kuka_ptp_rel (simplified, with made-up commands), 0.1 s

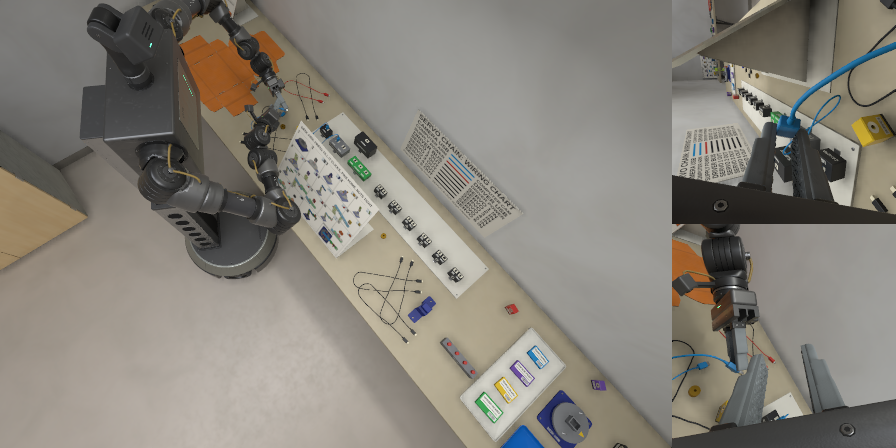R joints 52 13 -99 117 13 -42 -5, 388 171 1126, 38 88 -28, 64 -4 77, 32. L joints 38 66 -91 99 4 24 -56, 429 278 967, 37 -83 -41, 0 44 -90, 15. Torso joints 929. Base. Camera 405 -735 2284, 11 31 -94, 98 -17 6

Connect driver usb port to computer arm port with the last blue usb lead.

R: PTP_REL {A1 -2.87, A2 -0.29, A3 -1.65, A4 -1.40, A5 6.02, A6 0.75, A7 -5.99}
L: PTP_REL {A1 -1.86, A2 -0.89, A3 0.52, A4 0.82, A5 1.88, A6 -1.93, A7 3.14}
L: GRIP(0.0)
